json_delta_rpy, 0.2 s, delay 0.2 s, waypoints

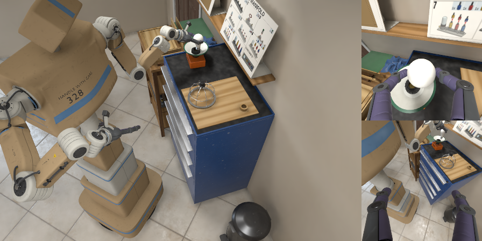R 316 -73 341, -24 73 -64, 94 34 4, 126, tips 0 -74 146, 0 74 147. L 264 729 207, 39 75 -53, 89 -45 0, 52, tips 0 34 146, 0 -35 146. Base. Camera 862 -518 1227, -31 52 -79, 88 48 -3

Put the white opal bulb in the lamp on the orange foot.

{"right": {"position": {"x": 0.6, "y": -0.6, "z": -0.2}, "rotation": {"roll": 0.0, "pitch": -0.1, "yaw": 0.0}}, "left": {"position": {"x": -26.5, "y": 24.9, "z": -12.5}, "rotation": {"roll": -0.1, "pitch": 0.1, "yaw": 6.3}, "grip": 0.30, "thumb": {"thumb_x": 0.0, "thumb_y": -19.0, "thumb_z": -4.4}, "index": {"index_x": 0.0, "index_y": 27.0, "index_z": -7.0}}, "base": {"forward": -0.1, "left": 0.1, "turn_left": 0.0}}
